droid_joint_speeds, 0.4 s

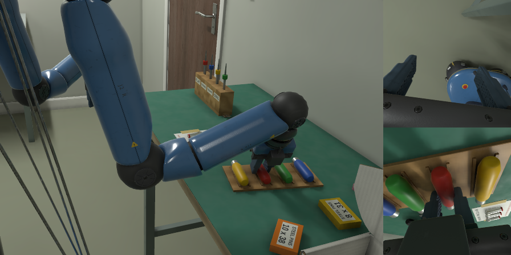R joints 31 7 107 29 -109 106, 471 -331 848, 27 37 -89, -81 59 0, 24. L joints 23 9 96 1 -103 159, 469 376 776, 4 0 -100, 2 -100 0, 94. Torso joints 640. Base. Camera -262 -765 1347, 66 61 -43, 70 -72 5

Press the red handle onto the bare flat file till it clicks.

[0.00, 0.00, 0.10, 0.00, -0.04, 0.02, 1.00, 0.00, 0.00, 0.00, 0.00, 0.00, 0.00, 0.00, 0.000, 0.000, 0.000, 0.000]
